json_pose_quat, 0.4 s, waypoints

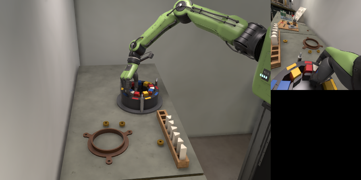R 432 -475 88, -8 23 -97, 88 47 4, 17, tips 15 24 124, 15 69 125, 6 43 72, -10 41 64. Base. Camera 859 512 725, -35 -79 -50, -92 40 2
{"arm": {"position": [0.432, -0.475, 0.088], "rotation": [0.095, -0.509, -0.852, -0.077], "gripper": 0.017, "thumb": [0.015, 0.024, 0.124], "index": [0.015, 0.069, 0.125], "middle": [0.006, 0.043, 0.072], "ring": [-0.010, 0.041, 0.064]}, "base": [0.000, 0.000, 0.000]}

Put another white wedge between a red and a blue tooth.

{"arm": {"position": [0.433, -0.475, 0.101], "middle": [0.006, 0.044, 0.074], "ring": [-0.010, 0.040, 0.066]}}
